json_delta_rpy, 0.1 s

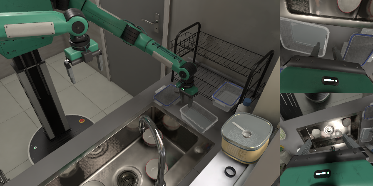R 573 80 432, 0 0 -100, 0 100 0, 110. L 723 541 73, 12 0 -99, -99 1 -12, 43. Camera 1232 -196 963, -57 46 -68, 64 76 -2

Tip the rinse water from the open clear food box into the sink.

{"left": {"position": {"x": 1.5, "y": 0.0, "z": -10.7}, "grip": 0.38}}
